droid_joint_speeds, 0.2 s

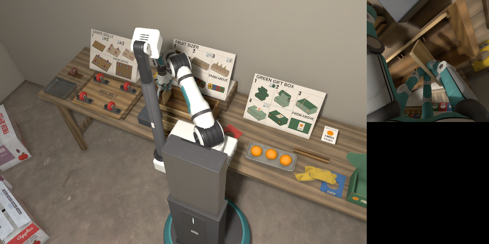R joints -49 56 73 -3 50 51, 497 491 155, 4 -2 -100, 100 0 4, 83, tips 0 -119 127, 10 -3 148, 10 11 150, -10 11 149, -10 -3 147. Torso joints 824. Base. Camera -729 -339 1653, 54 32 -78, 44 -90 -7

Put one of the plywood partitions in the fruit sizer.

[0.00, 0.16, -0.05, -0.01, -0.11, 0.01, 0.57, 0.000, 0.000, 0.000, 0.000, 0.000, 0.000, 0.000, 0.000, 0.000, 0.000, 0.000, 0.000, 0.000, 0.000, 0.000, 0.000, 0.000, 0.000, 0.00]
